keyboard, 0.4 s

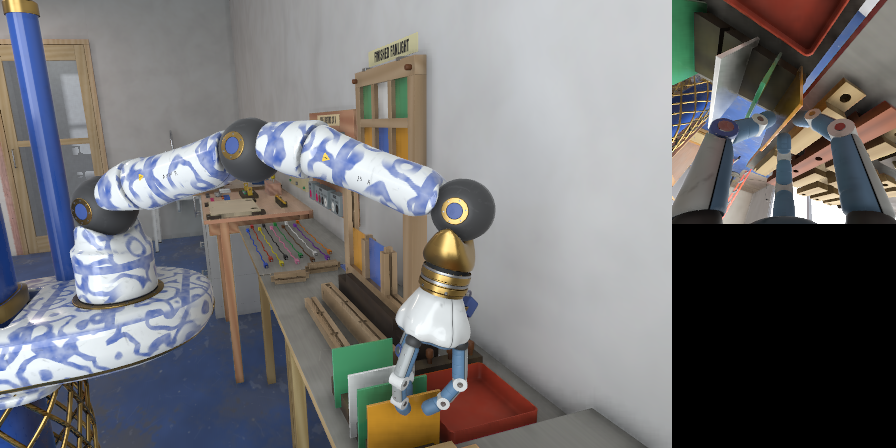R 84 356 526, -24 97 -4, 29 3 -96, 23, tips 0 -19 147, 17 10 146, -17 10 146. Base. Camera 1263, -1 22 97, 100 4 0

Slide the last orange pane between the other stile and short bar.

> f1 w1 x9 thumb 0 5 0 index -4 -2 0 middle 4 -2 0
